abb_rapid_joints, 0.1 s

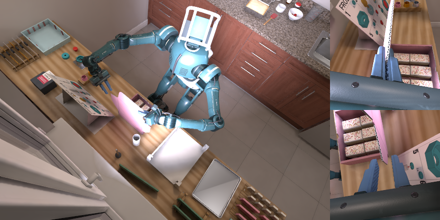R joints 94 24 -74 44 -64 94 -72, 605 -131 263, -7 60 -80, 99 14 2, 24. L joints 86 52 -71 90 -55 56 -62, 551 125 302, 26 -84 -48, -95 -13 -29, 2. Torso joints 374. Base. Camera 887 500 1357, -39 -25 -89, -74 66 14
T_ROB_R: MoveAbsJ [94.0,23.7,-74.1,44.3,-63.8,94.2,-72.4], vmax, fine, tool0;
T_ROB_R: g_MoveTo 23.9;
T_ROB_L: MoveAbsJ [86.1,51.9,-71.4,90.3,-54.7,55.5,-61.5], vmax, fine, tool0;
T_ROB_L: g_MoveTo 2.2;
Set_torso [374.5];
Set_base [0.0,0.0,0.0];

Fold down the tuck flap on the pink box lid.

T_ROB_R: MoveAbsJ [94.0,23.6,-74.1,44.2,-63.8,94.2,-72.5], vmax, fine, tool0;
T_ROB_L: MoveAbsJ [83.9,54.7,-70.4,96.1,-58.6,49.4,-66.4], vmax, fine, tool0;
T_ROB_L: g_MoveTo 0.0;
Set_base [0.1,0.1,0.0];
